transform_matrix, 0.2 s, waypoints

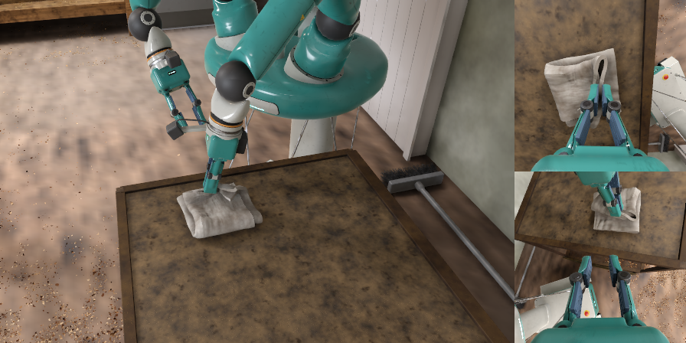R 507 150 841, 7 68 -73, 95 -26 -15, 28. L 576 282 782, 18 -13 -97, -61 -79 -1, 5. Camera 1097 881 1421, -59 -53 -61, -68 73 2
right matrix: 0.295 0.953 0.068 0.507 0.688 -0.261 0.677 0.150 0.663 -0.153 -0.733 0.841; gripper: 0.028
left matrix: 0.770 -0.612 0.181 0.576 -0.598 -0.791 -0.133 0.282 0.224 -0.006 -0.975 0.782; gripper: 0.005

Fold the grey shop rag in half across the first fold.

left matrix: 0.769 -0.614 0.180 0.572 -0.599 -0.790 -0.135 0.275 0.224 -0.004 -0.974 0.772; gripper: 0.034
